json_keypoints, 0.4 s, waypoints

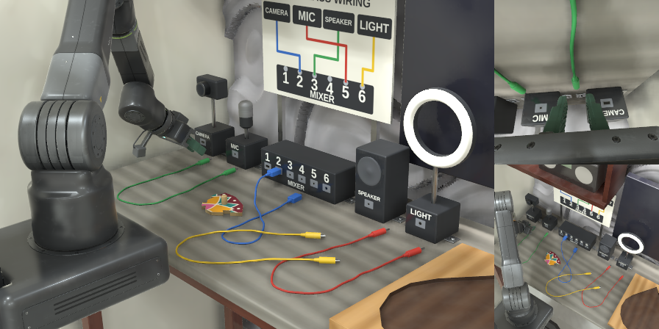R 562 333 48, 73 3 -68, -4 100 0, 27. Base. Camera -447 -1090 679, 59 72 -36, 76 -65 -3
{"arm": {"points": [474.8, 329.9, 130.2, 563.3, 309.8, 48.3, 561.6, 356.5, 48.4]}, "base": [0.0, 0.0, 0.000]}

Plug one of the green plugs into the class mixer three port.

{"arm": {"points": [490.0, 330.7, 99.9, 578.6, 310.8, 18.0, 576.9, 357.5, 18.1]}, "base": [0.1, 0.1, 0.000]}
